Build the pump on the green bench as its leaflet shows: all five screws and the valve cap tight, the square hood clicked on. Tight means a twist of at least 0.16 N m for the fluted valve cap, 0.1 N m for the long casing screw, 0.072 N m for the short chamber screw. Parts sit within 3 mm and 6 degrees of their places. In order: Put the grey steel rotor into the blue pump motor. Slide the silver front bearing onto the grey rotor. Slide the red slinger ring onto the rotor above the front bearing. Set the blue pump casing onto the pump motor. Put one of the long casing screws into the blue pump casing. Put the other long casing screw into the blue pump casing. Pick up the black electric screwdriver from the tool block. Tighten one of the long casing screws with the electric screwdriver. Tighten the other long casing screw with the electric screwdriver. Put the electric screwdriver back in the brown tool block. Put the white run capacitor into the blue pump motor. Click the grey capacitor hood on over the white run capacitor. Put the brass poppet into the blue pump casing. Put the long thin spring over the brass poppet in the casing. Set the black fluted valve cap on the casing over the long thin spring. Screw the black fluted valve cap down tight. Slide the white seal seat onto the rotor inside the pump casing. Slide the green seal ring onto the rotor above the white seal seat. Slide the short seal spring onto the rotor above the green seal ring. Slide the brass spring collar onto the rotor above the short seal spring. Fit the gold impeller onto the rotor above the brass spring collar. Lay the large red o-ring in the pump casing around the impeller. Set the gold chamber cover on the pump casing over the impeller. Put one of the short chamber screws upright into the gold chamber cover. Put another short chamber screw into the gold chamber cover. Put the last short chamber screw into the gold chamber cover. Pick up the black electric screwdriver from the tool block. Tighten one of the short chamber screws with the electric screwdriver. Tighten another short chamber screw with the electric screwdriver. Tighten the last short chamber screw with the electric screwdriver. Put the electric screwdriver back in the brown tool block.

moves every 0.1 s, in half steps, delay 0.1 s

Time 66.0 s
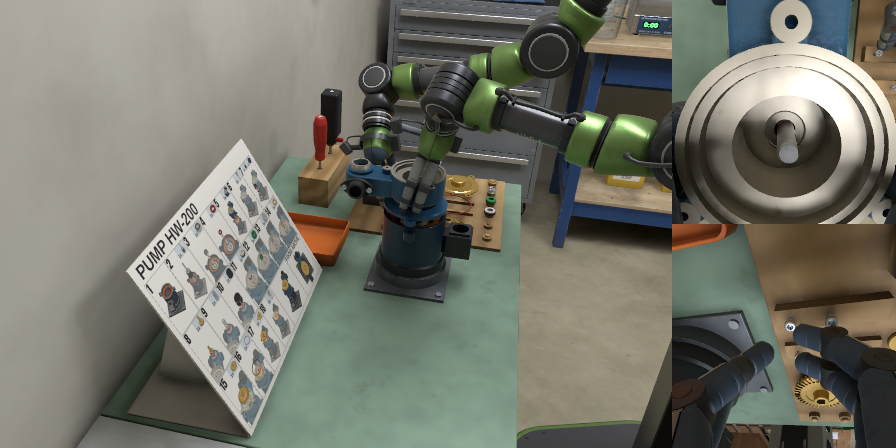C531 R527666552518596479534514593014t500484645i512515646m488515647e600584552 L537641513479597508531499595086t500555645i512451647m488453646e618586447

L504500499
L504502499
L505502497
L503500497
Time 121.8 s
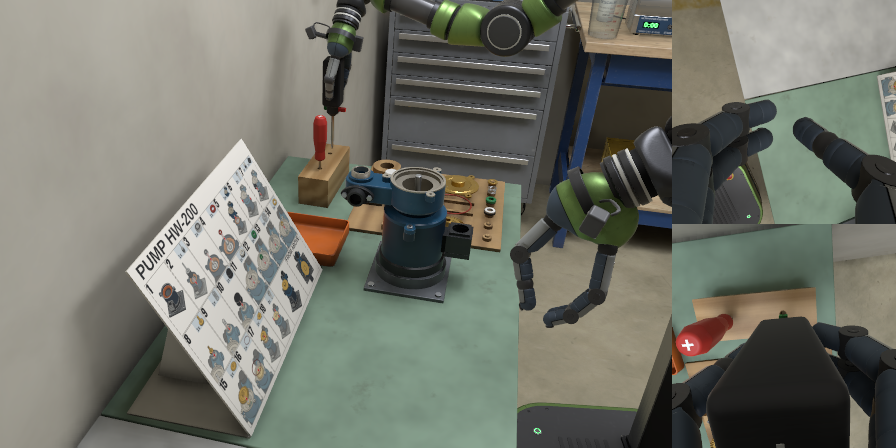C531 R498628610485599505527500596036t500474645i512527646m488527646e588584586 L557610392464591477416480551013t500515645i512486647m488485647e641613445

hold
R501498498
R499500498
R495504497
R495506497498502499500
R499508498
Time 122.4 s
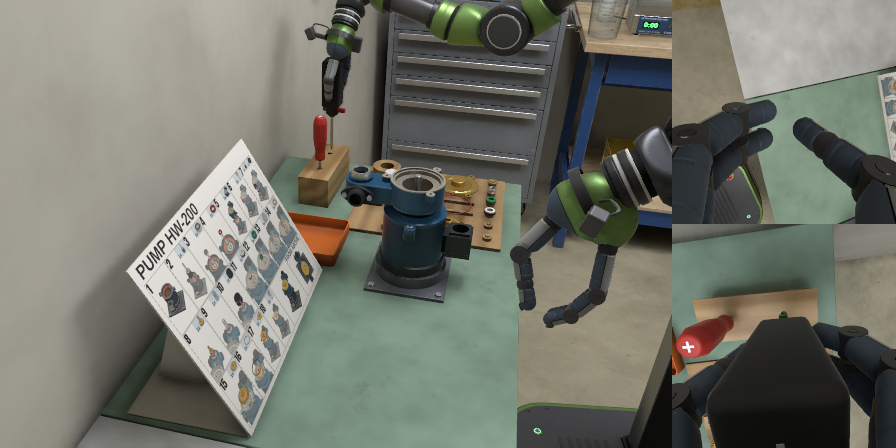C531 R497629610485599504528500596036t500474645i512527646m488527646e588584586 L557610392464591477416480551013t500515645i512486647m488485647e641613445

R501510498
R502510499
R502510499
R502510499
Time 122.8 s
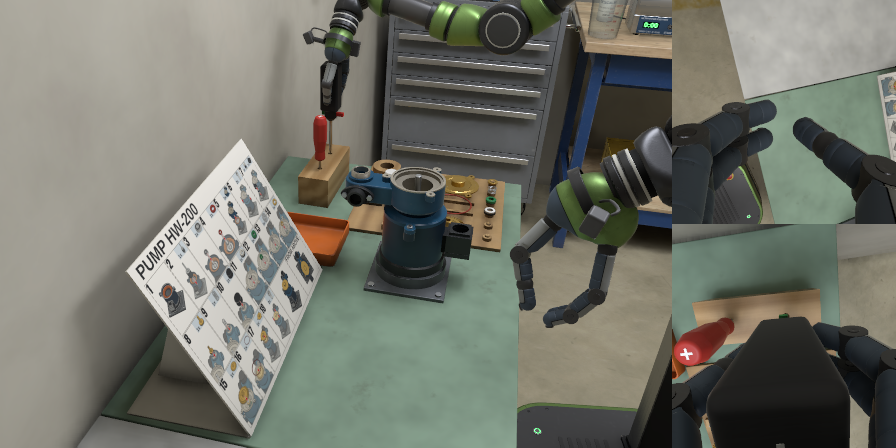C531 R497631610486599504528500596036t500474645i512527646m488527646e587584586 L557610392464591477416480551013t500515645i512486647m488485647e641613445

hold
hold
hold
hold
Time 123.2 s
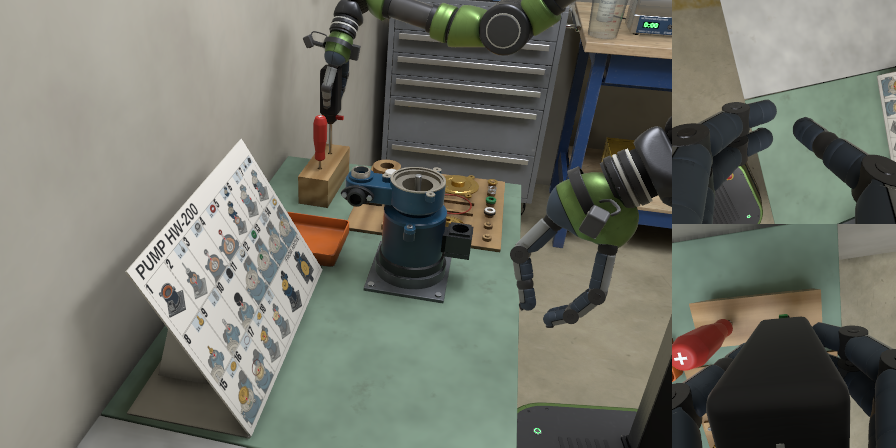C531 R497633610486599504528500596036t500474645i512527646m488527646e588584586 L557610392464591477416480551013t500515645i512486647m488485647e641613445

R504510499
R504526499
R504548499
R502562499
R502558499
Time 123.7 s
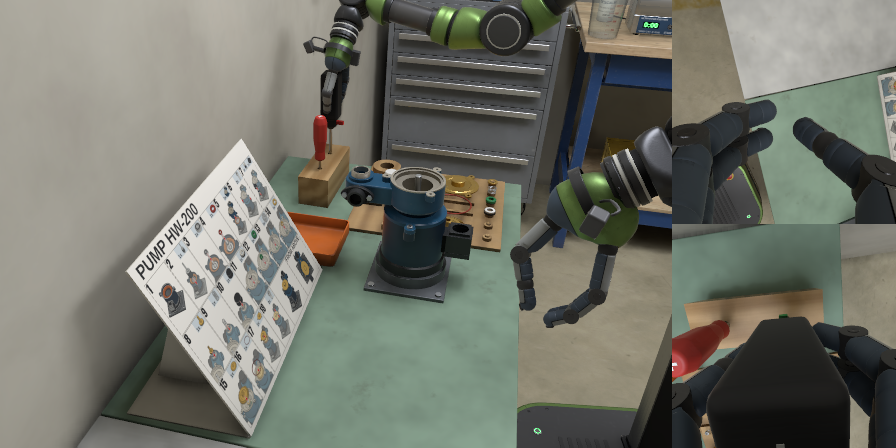C531 R497640610486599504528500596036t500474645i512527646m488527646e588584586 L557610392464591477416480551013t500515645i512486647m488485647e641613445

R502546499t500516495i500485496m500485496
R502524499t500506499i500495499m500495499
Rt500499500i500501500m500501500
Rt500498500i500502500m500502500
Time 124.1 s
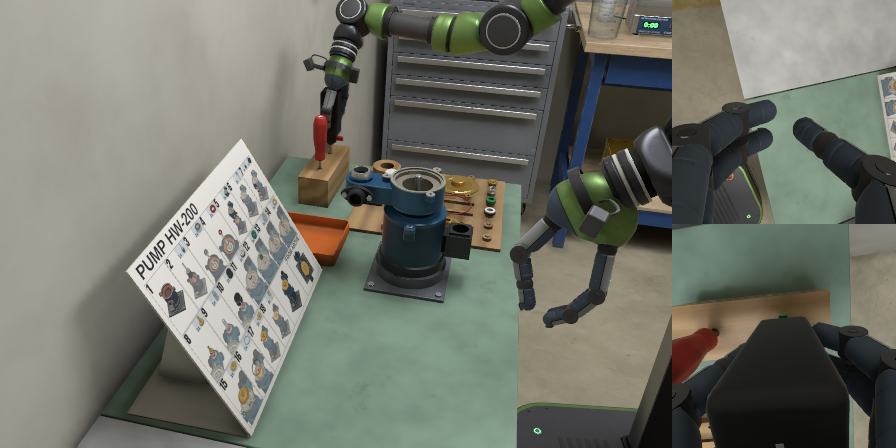C531 R497646610486599504528500596038t500473646i512527646m488527646e588584586 L557610392464591477416480551013t500515645i512486647m488485647e641613445

Rt500497500i500503500m500503500
Rt500497500i500504500m500504500
Rt500493500i500506500m500506500
Rm500504500
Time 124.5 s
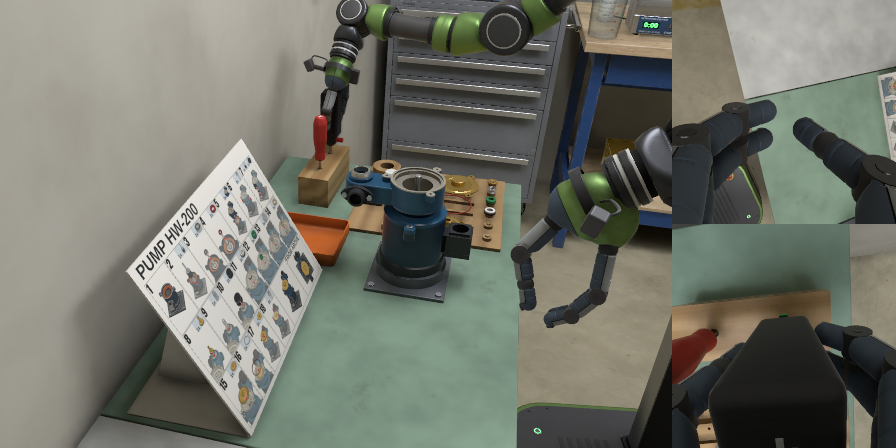C531 R497646610486599504528500596047t500468646i512532646m488532646e588584586 L557610392464591477416480551013t500515645i512486647m488485647e641613445

Rt500496500i500503500
Rm500501500
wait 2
R502484501
R502464501
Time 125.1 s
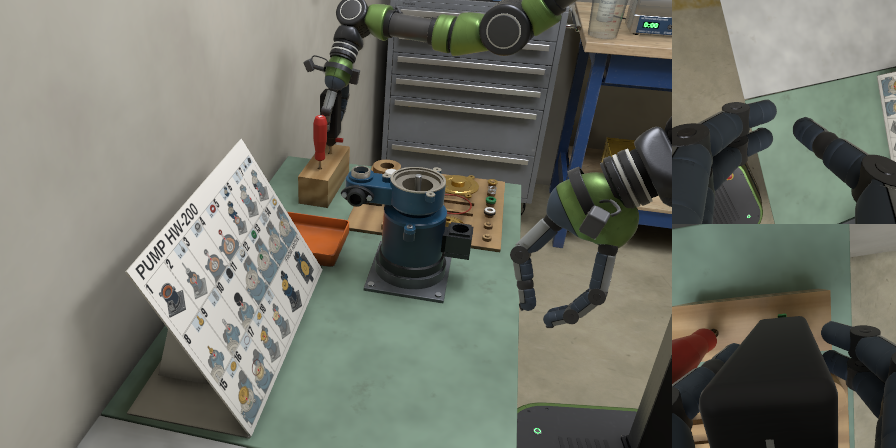C531 R497646610486599504528500596053t500464646i512535646m488534646e588584586 L557610392464591477416480551013t500515645i512486647m488485647e641613445

R502432501
R502406499
R503390497
R507386496
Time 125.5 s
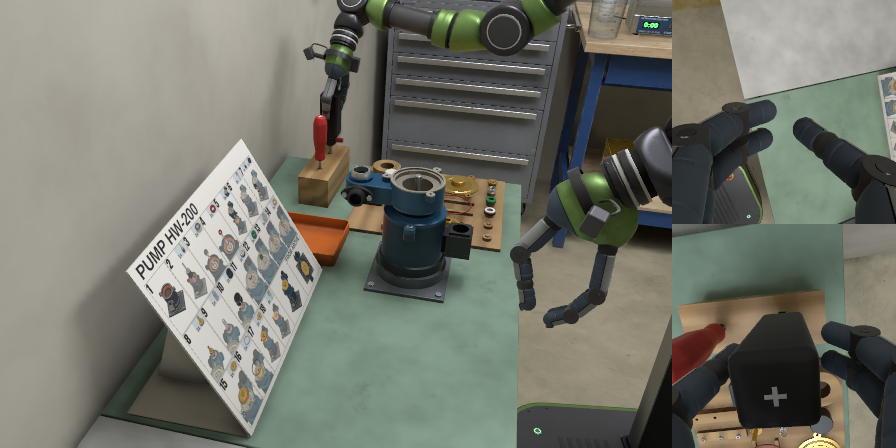C531 R497635610485599504528500596053t500464646i512535646m488534646e588584586 L557610392464591477416480551013t500515645i512486647m488485647e641613445

R524406488501502498500
R543434476499504496500t500504500i500496500m500496500
R570480460498506491500t500505500i500495500m500495500
R587518450497508489500t500505500
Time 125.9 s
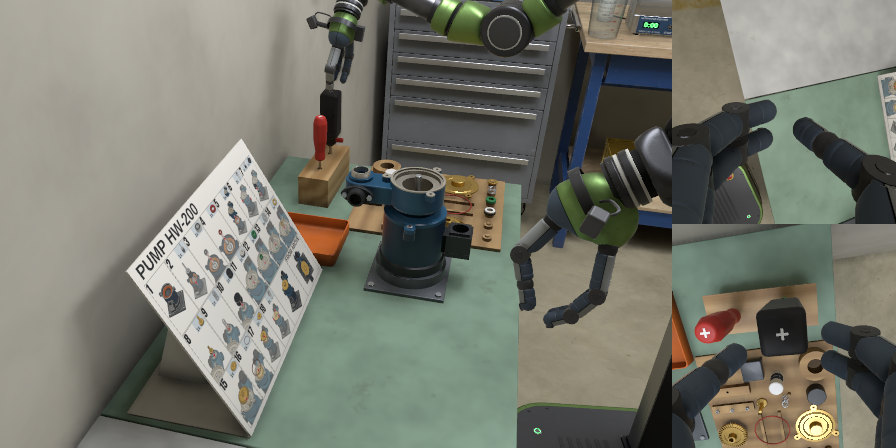C531 R503620607487599504530500595048t500467646i512532646m488532646e591587584 L557610392465591477416480551013t500515645i512486647m488485647e641613445

R592556448497510489500t500505500i500495500m500495500
R587582450497510489500t500505500i500495500m500495500
R580602455496508491500t500504500i500495500
R575610458496508491500t500506498i500496499m500496499
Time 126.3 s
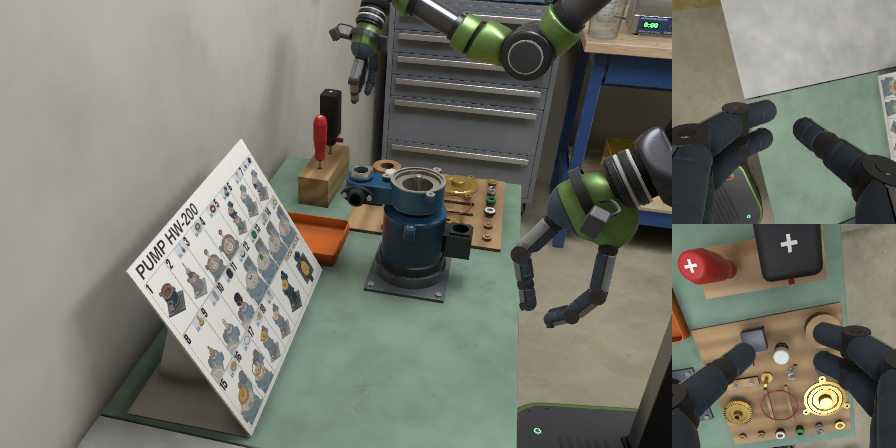C531 R518632598493600503535500594037t500473646i512527646m488526646e603599577 L557610392464591477416480551013t500515645i512486647m488485647e641613445

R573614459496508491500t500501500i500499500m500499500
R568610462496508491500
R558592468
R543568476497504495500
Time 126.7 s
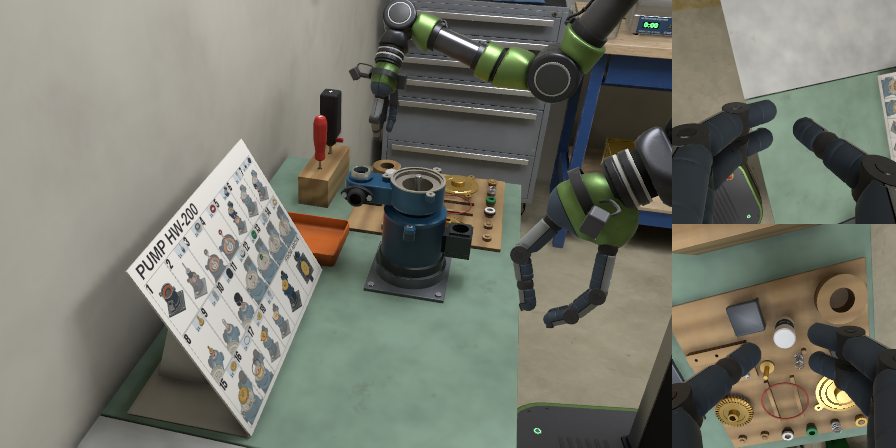C531 R528649592498600501539500592035t500474645i512525646m488525646e615605571 L557610392464591477416480551013t500515645i512486647m488485647e641613445

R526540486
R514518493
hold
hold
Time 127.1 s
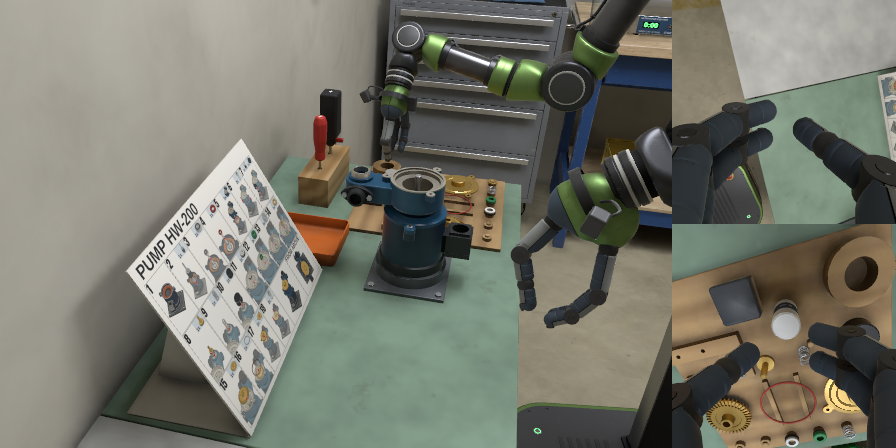C531 R533656590500600500540500592035t500474646i512526646m488526646e618607569 L557610392464591477416480551013t500515645i512486647m488485647e641613445

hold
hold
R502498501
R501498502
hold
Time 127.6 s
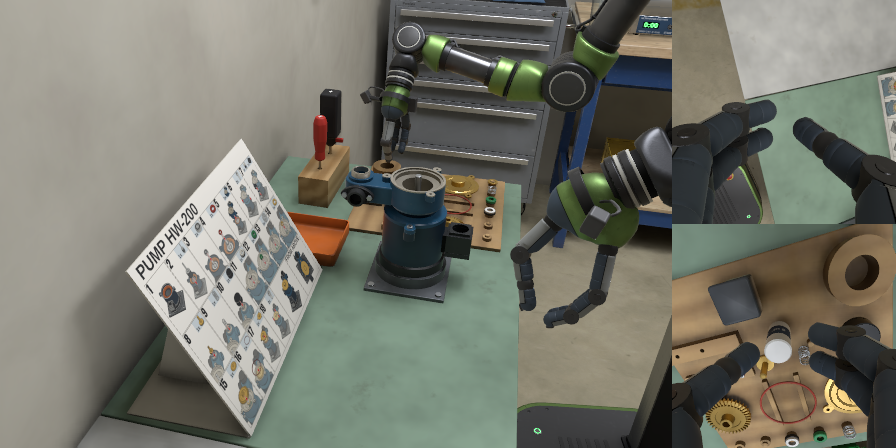C531 R533656590500600500540500592035t500474646i512526646m488526646e618607569 L557610392464591477416480551013t500515645i512486647m488485647e641613445

hold
hold
R511500490
R522500481
R530500471
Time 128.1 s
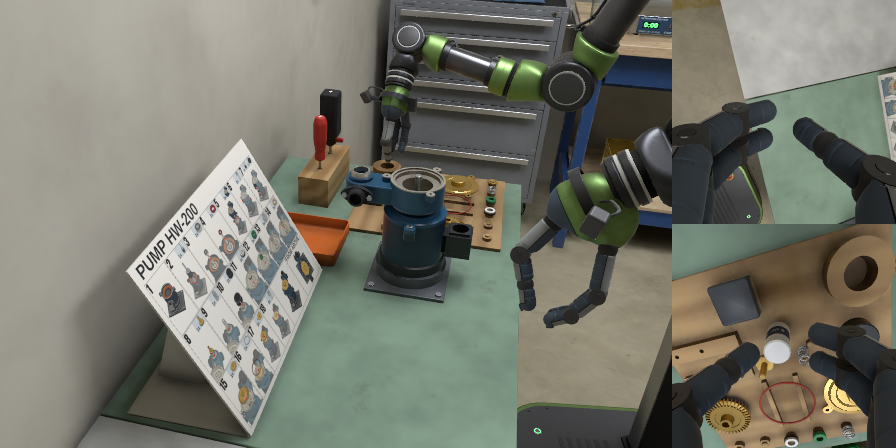C531 R533656589500600500540500592035t500474646i512526646m488526646e619607569 L557610392464591477416480551013t500515645i512486647m488485647e641613445

R533498469
R524498477
hold
R505498495
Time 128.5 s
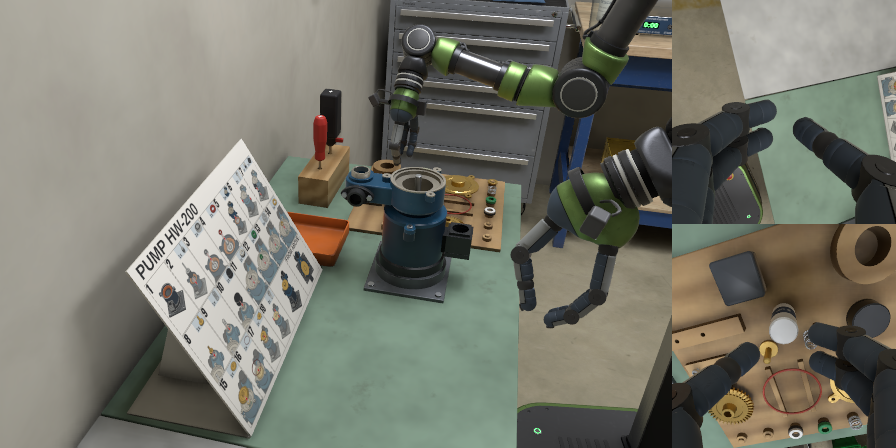C531 R538656585500600500540500592035t500474646i512526646m488526646e624609566 L557610392464591477416480551013t500515645i512486647m488485647e641613445

hold
hold
hold
R502514501
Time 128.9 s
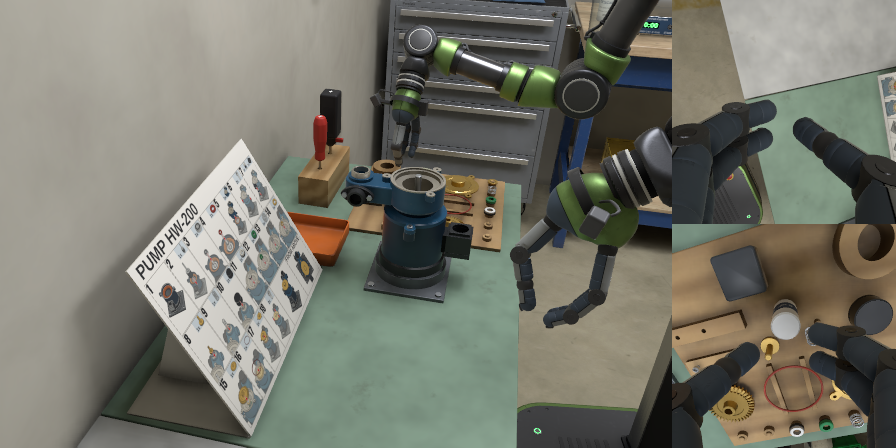C531 R538656585500600500540500592035t500474646i512526646m488526646e624609566 L557610392465591477416480551013t500515645i512486647m488485647e641613445

R502532501
R502554501
R502564501t500504500i500496500m500496500
R502554501t500505500
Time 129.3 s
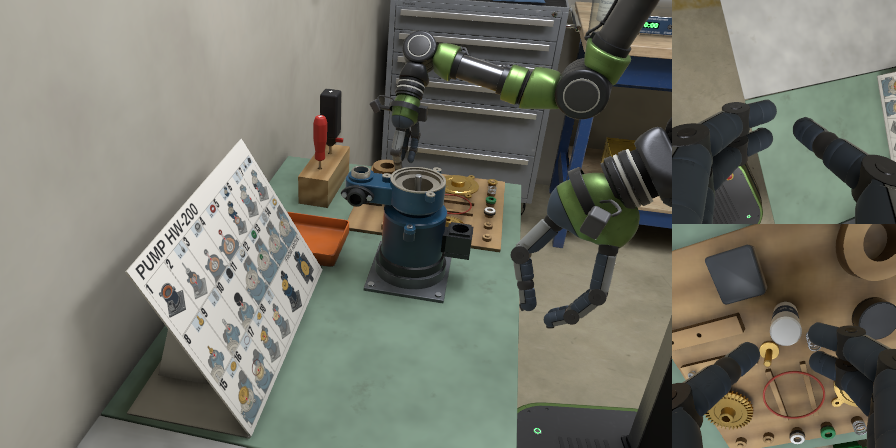C531 R538663585500600500540500592033t500474646i512525646m488525646e624609566 L557610392464591477416480551013t500515645i512486647m488485647e641613445

R502536499t500505500i500496500m500496500
R502518499t500505500i500496500m500496500
Rt500505500i500496500m500496500
Rt500505500i500496500m500496500
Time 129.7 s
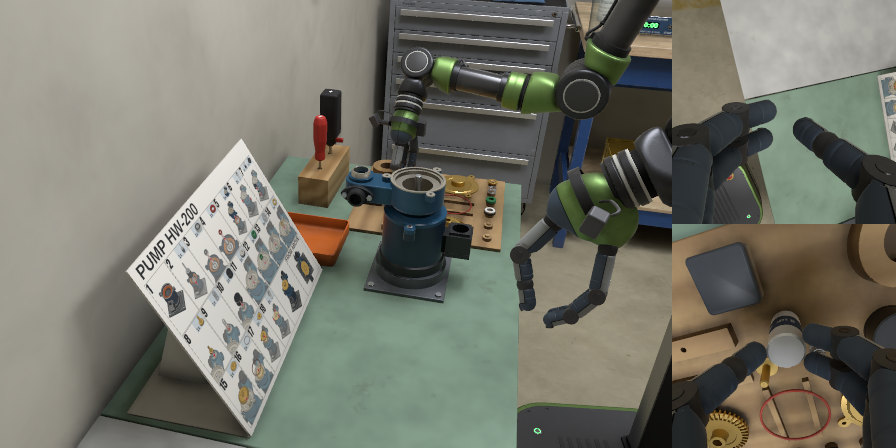C531 R538668585500600500540500592023t500480646i512520646m488520646e624609566 L557610392464591477416480551013t500515645i512486647m488485647e641613445

Rt500502499i500499500m500499500
Rt500505498i500497499m500497499
Rt500508497i500495498m500495498
Rt500509497i500494498m500494498
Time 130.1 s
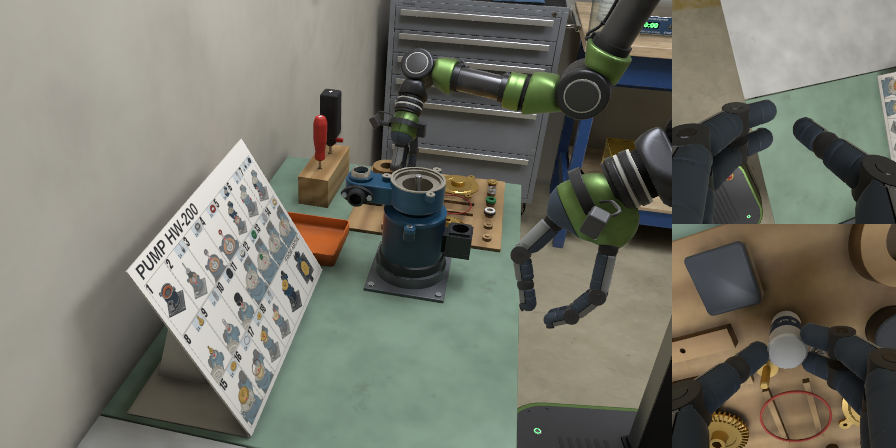C531 R538668585500600500540500592021t500482645i512520646m488520646e624609566 L557610392464591477416480551013t500515645i512486647m488485647e641613445

Ri500493498m500493498
R502494501
R502486501
R502470499
R503448497
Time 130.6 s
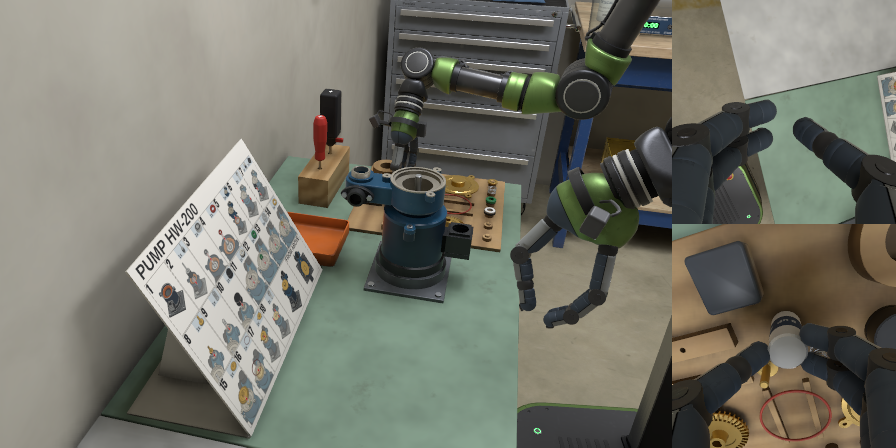C531 R538667585500600500540500592021t500482645i512520646m488519646e624609566 L557610392464591477416480551013t500515645i512486647m488485647e641613445

R506428485
R511416466500498500500
R518412439500496500500
R522412415500494500500
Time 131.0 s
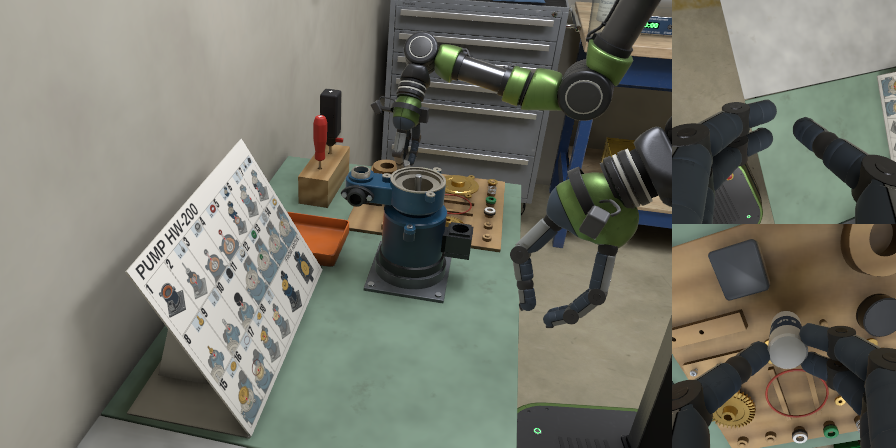C531 R539654580500600500539500592021t500482645i512520646m488519646e626610564 L557610392464591477416480551013t500515645i512486647m488485647e641613445

R529414398500494500500
R530414392500494500500
R531414388498494499500
R531414388498492499500
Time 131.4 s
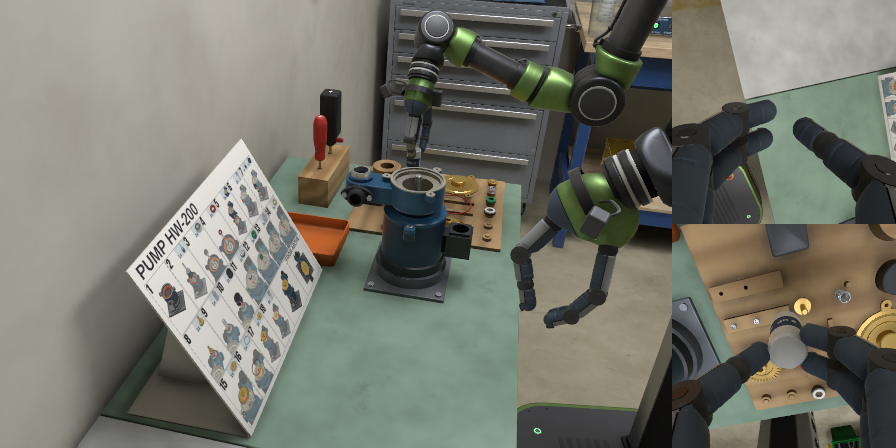C531 R544639562499600501536500593021t500482645i512520646m488519646e630611559 L557610392465591477416480551013t500515645i512486647m488485647e641613445

R531416388498492499500
R531416388498492499500
R531418388498492499500
R532422386498492499500
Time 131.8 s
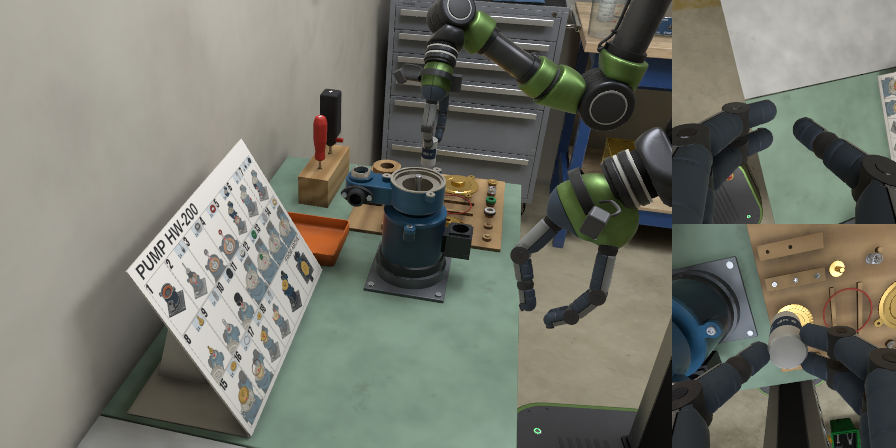C531 R549625543499600501532500595021t500482645i512520646m488519646e630611556 L557610392465591477416480551013t500515645i512486647m488485647e641613445

R533436382499492498500
R534456377498492499500
R534482377498492499500
R533510382498492499500
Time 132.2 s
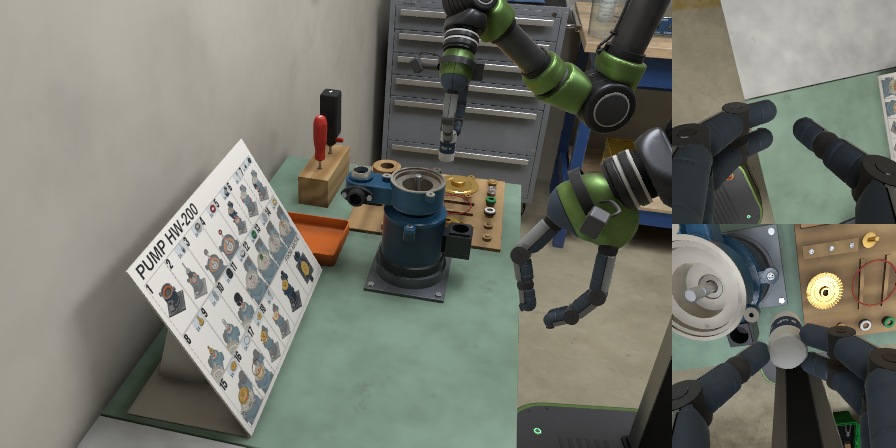C531 R554616522499600501527500596021t500482645i512520646m488519646e628611551 L557610392465591477416480551013t500515645i512486647m488485647e641613445

R528538402
R520562431500496500500
R513574460
R506580483
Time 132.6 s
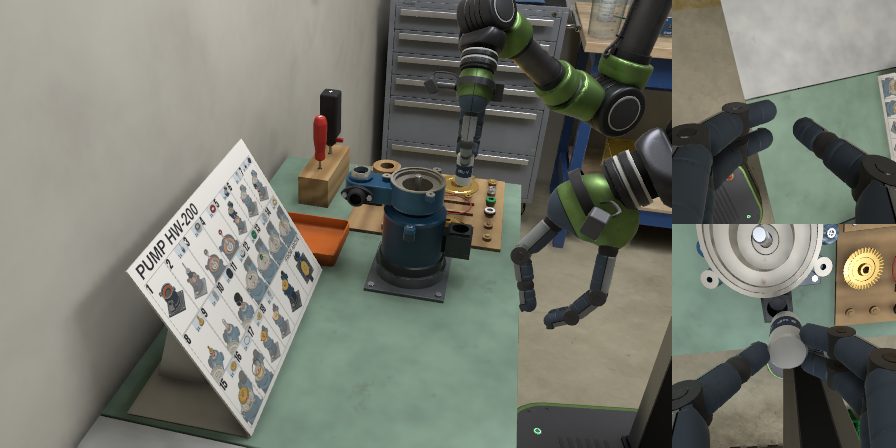C531 R557623509500600501525499597021t500482645i512520646m488519646e633612550 L557610392465591477416480551013t500515645i512486647m488485647e641613445

R503570495
R504554501
R503534503
hold
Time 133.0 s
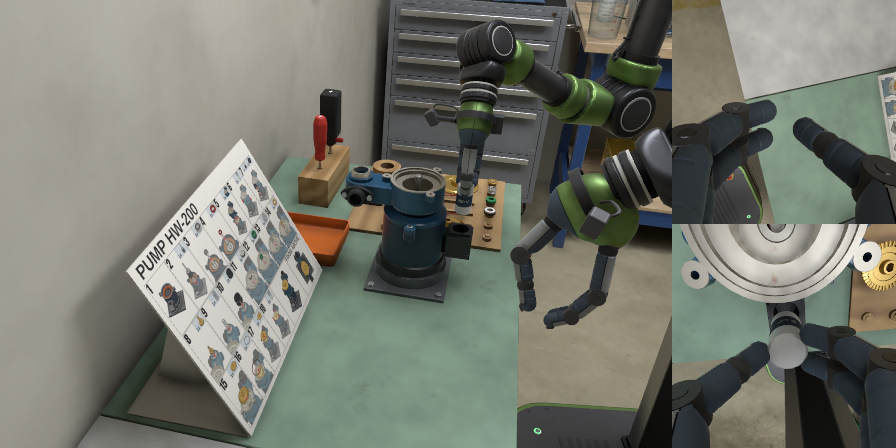C531 R558635507500600501524499597021t500482645i512520646m488519646e637612551 L557610392464591477416480551013t500515645i512486647m488485647e641613445

R501506502
hold
hold
hold
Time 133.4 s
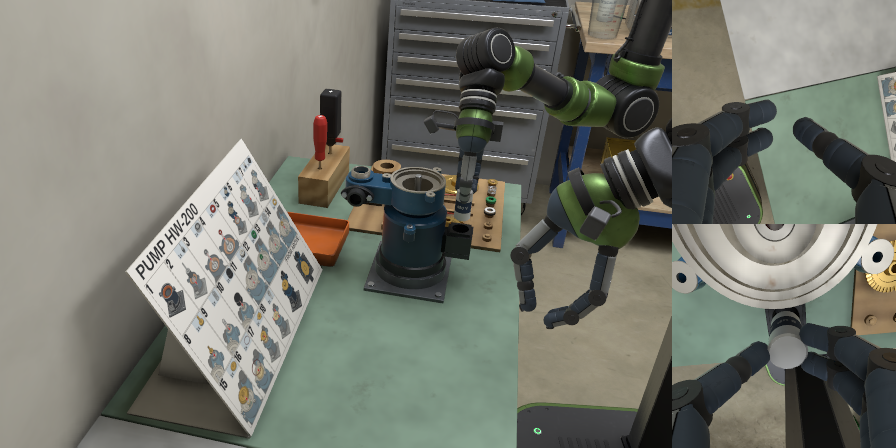C531 R558636508500600501524499597021t500482645i512520646m488519646e638612551 L557610392464591477416480551013t500515645i512486647m488485647e641613445

R502500501
R502502499501500502500
R504506499
R504508501
R502510501
R502512501
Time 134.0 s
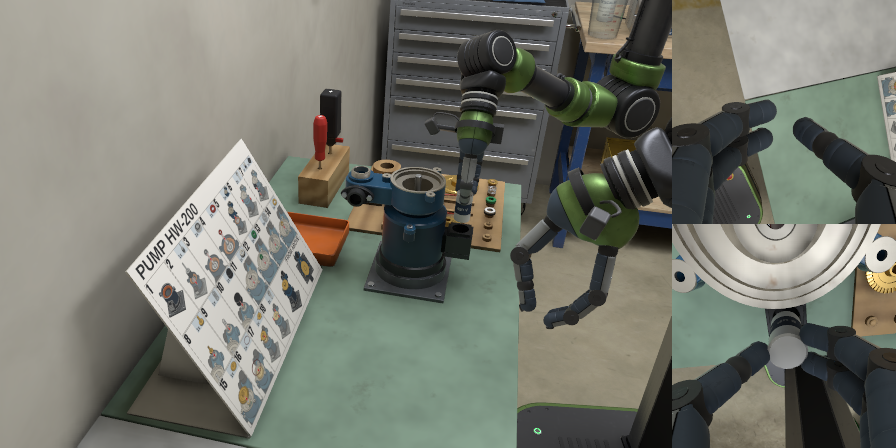C531 R558638507499600501524499597021t500482645i512520646m488519646e639612552 L557610392464591477416480551013t500515645i512486647m488485647e641613445

R502514501
R501514502
R501514502
R502514501
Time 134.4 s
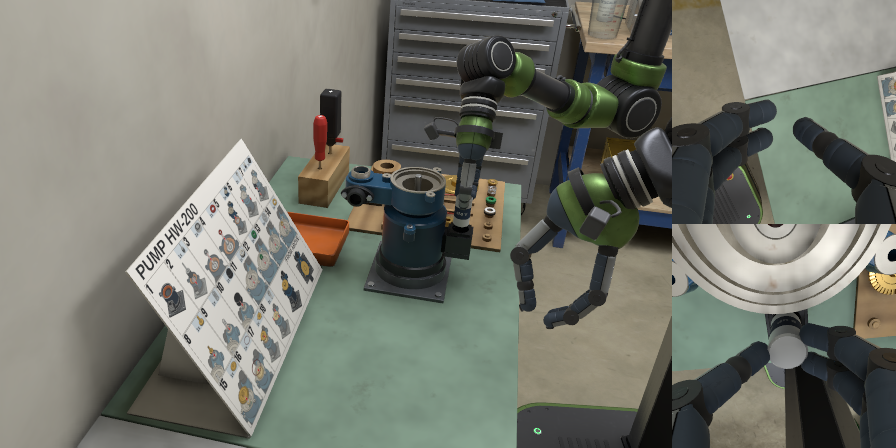C531 R558640507499600501524499597021t500482645i512520646m488519646e639613552 L557610392464591477416480551013t500515645i512486647m488485647e641613445

R504514501
R504514501
R503514503
R502512501
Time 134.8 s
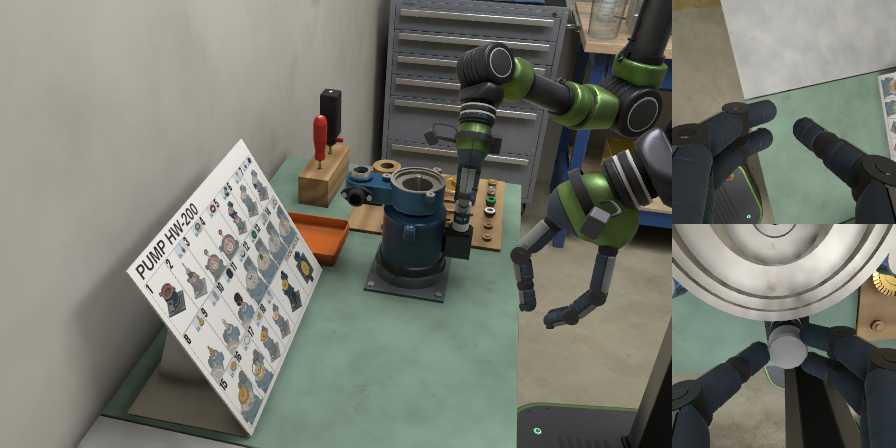C531 R558643507499600501524499597021t500482645i512520646m488519646e640613552 L557610392464591477416480551013t500515645i512486647m488485647e641613445

R502508501
hold
hold
hold
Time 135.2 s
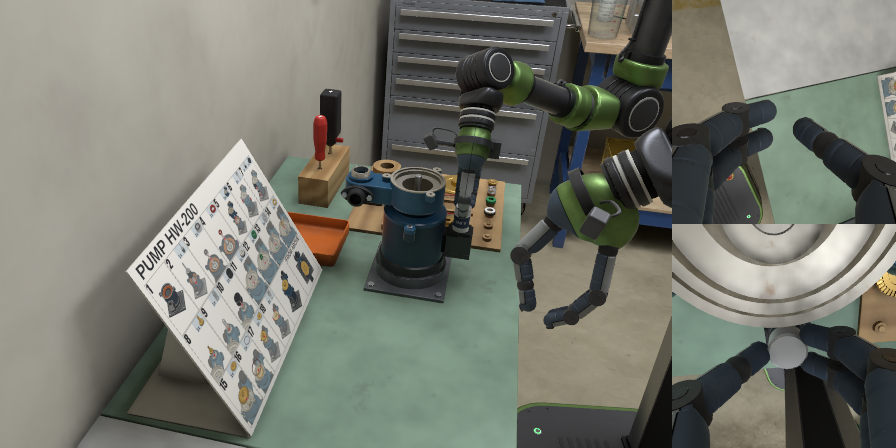C531 R558644507499600501524499597021t500482645i512520646m488519646e641613552 L557610392464591477416480551013t500515645i512486647m488485647e641613445

R501508502
R501520502
R501534502
R502540501
R502536501
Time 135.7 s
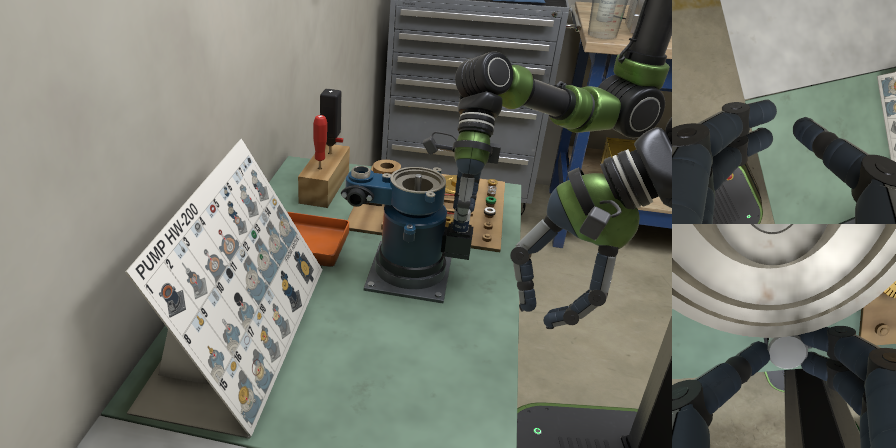C531 R558649507499600501524499597021t500482645i512520646m488519646e642613553 L557610392464591477416480551013t500515645i512486647m488485647e641613445

R502526501t500506498i500494498m500495498
Rt500502500i500498500m500498500
Rt500499500i500501500m500501500
Rt500498500i500502500m500502500
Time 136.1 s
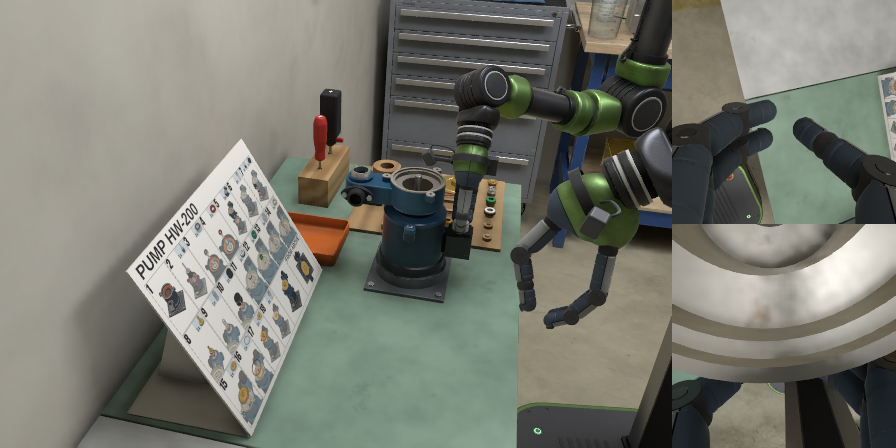C531 R558652507499600501524499597022t500481646i512520647m488520647e642613553 L557610392464591477416480551013t500515645i512486647m488485647e641613445

Rt500497500i500503500m500503500
Rt500497500i500503500m500503500
hold
Rt500498500i500501500m500501500
Rt500498500
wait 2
R502490501t500496500i500503500m500504500
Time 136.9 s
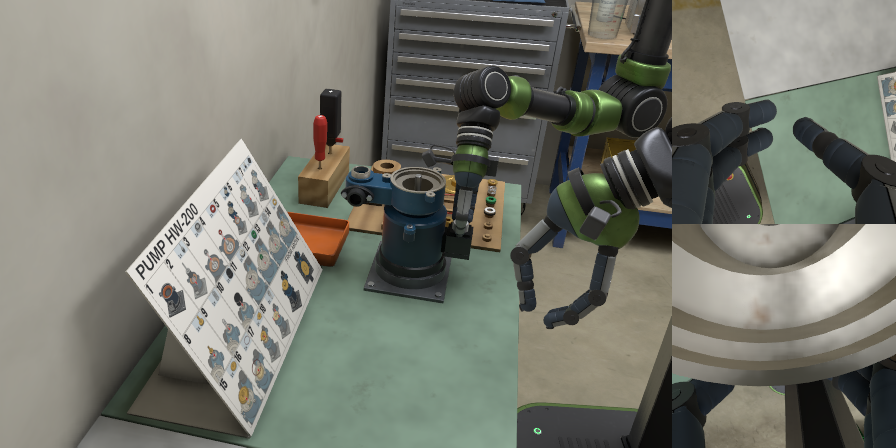C531 R558652507499600501524499597031t500476646i512524647m488523647e643613553 L557610392464591477416480551013t500515645i512486647m488485647e641613445

R502478501t500495500i500504500m500505500
R502454501m500504500
R501434502
R501414502
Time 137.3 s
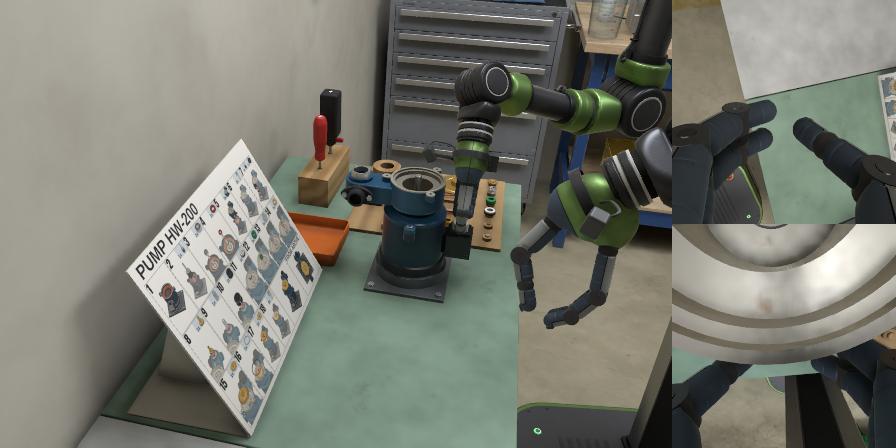C531 R558648507499600501524499597039t500471646i512527647m488528647e641613552 L557610392464591477416480551013t500515645i512486647m488485647e641613445

R498406508t500497500i500504500m500504500
R490408524t500493500i500508500m500508500
R479418548m500507500
R465438578501500498500
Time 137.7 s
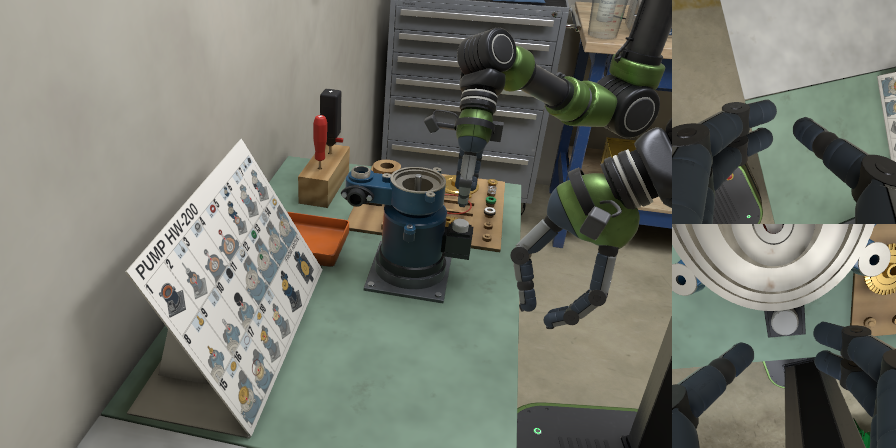C531 R556631511498600501524499597051t500465646i512533647m488534647e636612551 L557610392464591477416480551013t500515645i512486647m488485647e641613445

R454460604
R446480620
R442494627
R442508627
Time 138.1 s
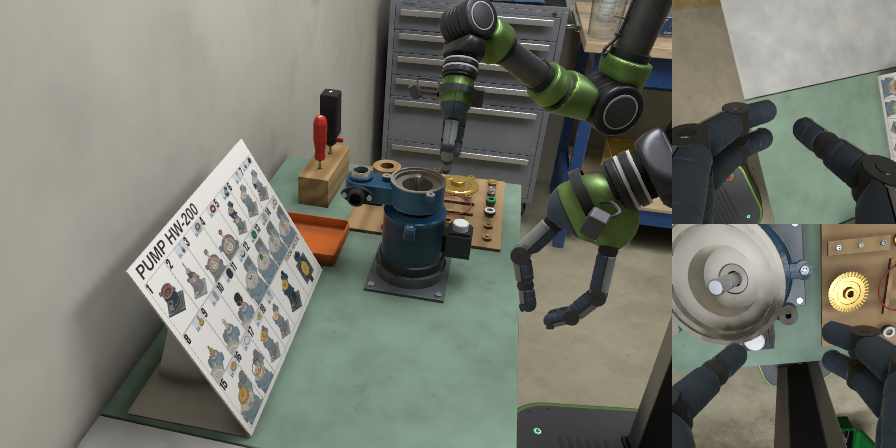C531 R547626529499600501524499597054t500464646i512535647m488535647e628611553 L557610392464591477416480551013t500515645i512486647m488485647e641613445

R443524624
R447546614500498500500
R452568605
R456584598
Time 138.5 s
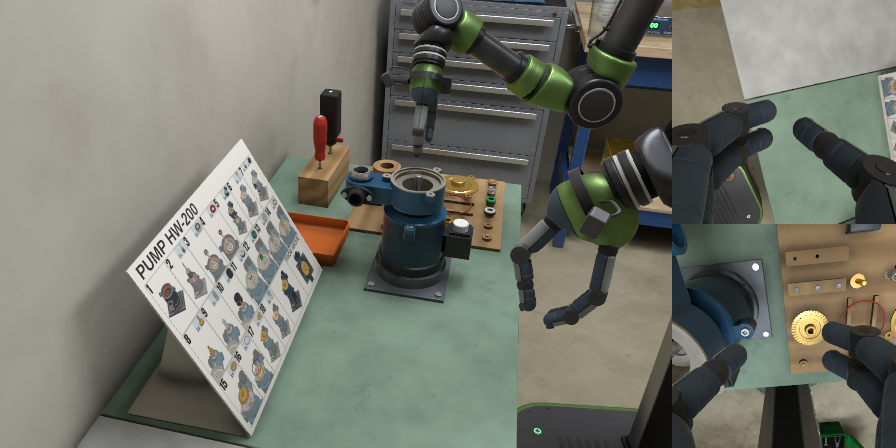C531 R538633549500600500524500597054t500464646i512535647m488535647e622609558 L557610392464591477416480551013t500515645i512486647m488485647e641613445

R456592596
R457596594
R457596594
R460596591500500500500
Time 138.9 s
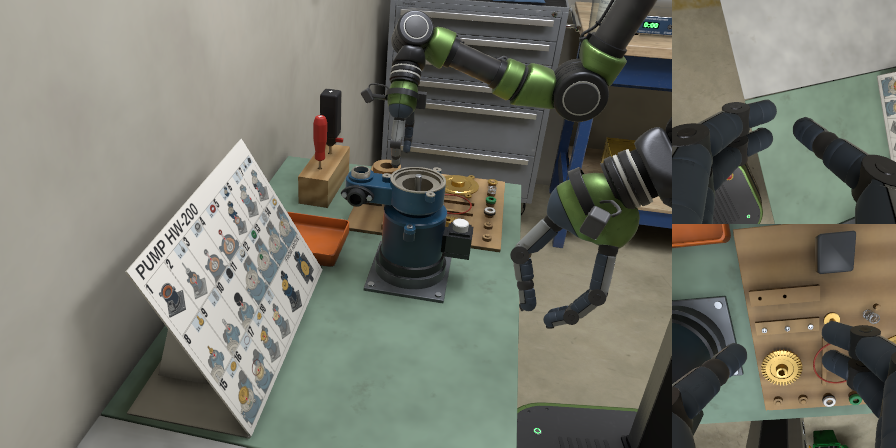C531 R530649565500600500523500597054t500464646i512535647m488535647e617607563 L557610392464591477416480551013t500515645i512486647m488485647e641613445

R461592587
R467576572
R476556554
R488532532
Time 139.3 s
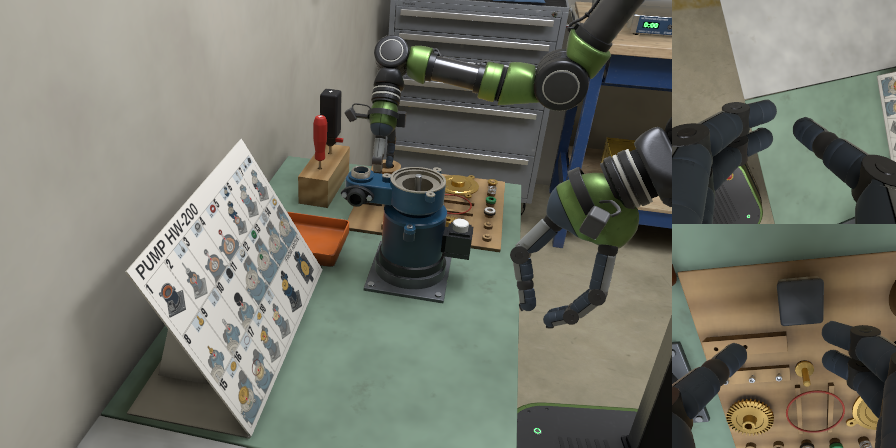C531 R524662577501600499523500597054t500464646i512535647m488535647e610604568 L557610392464591477416480551013t500515645i512486647m488485647e641613445

hold
hold
hold
hold
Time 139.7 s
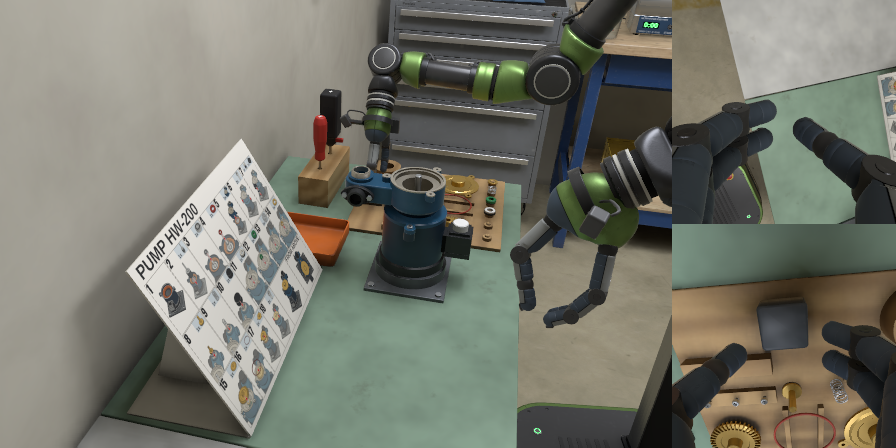C531 R523665580500600500523500597054t500464646i512535647m488535647e609603569 L557610392464591477416480551013t500515645i512486647m488485647e641613445

hold
R500514500
R502532501
R502552499
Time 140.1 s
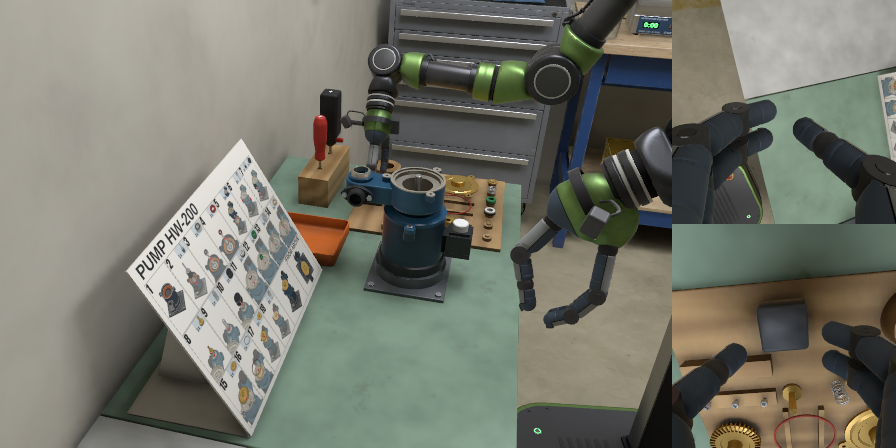C531 R523668580500600500523500597054t500464646i512535647m488535647e608603569 L557610392464591477416480551013t500515645i512486647m488485647e641613445

R502562499t500504500i500496500m500496500
R502554499t500505500i500495500m500495500
R502536501t500505500i500495500m500495500
R502518501t500506500i500495500m500495500
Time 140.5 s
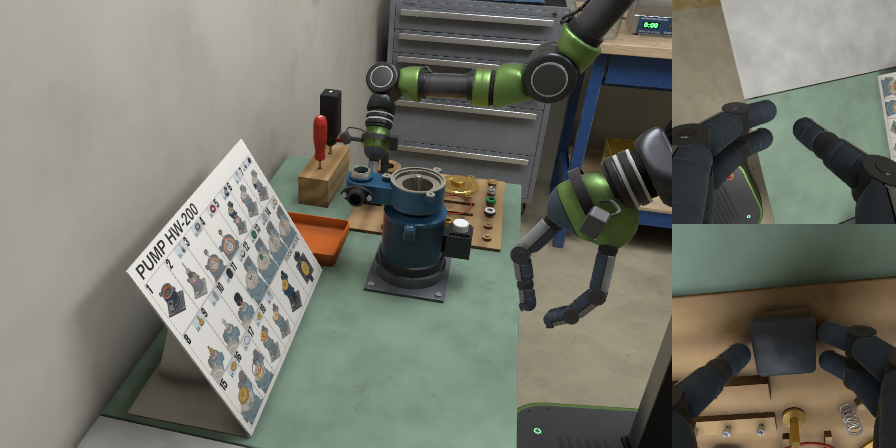C531 R523676580500600500523500597046t500468646i512531647m488531647e607602569 L557610392464591477416480551013t500515645i512486647m488485647e641613445

Rt500506500i500495500m500495500
Rt500501500i500499500m500499500
Rt500508498i500494499m500494499
R502500501500502500500t500517495i500487497m500488497
Rt500523492i500482495m500482495
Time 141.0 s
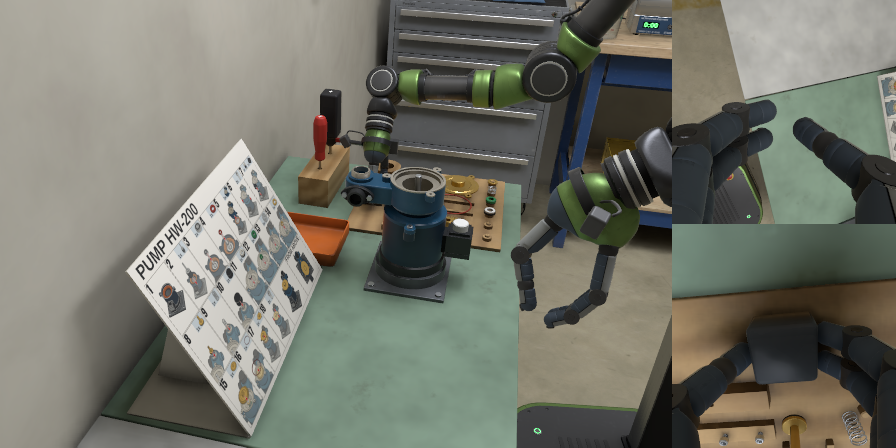C531 R523677580500600500524500597041t500471646i512529647m488529647e607602570 L557610392464591477416480551013t500515645i512486647m488485647e641613445

hold
Ri500482495m500482495
Ri500481495
hold
R502496501
R502488501
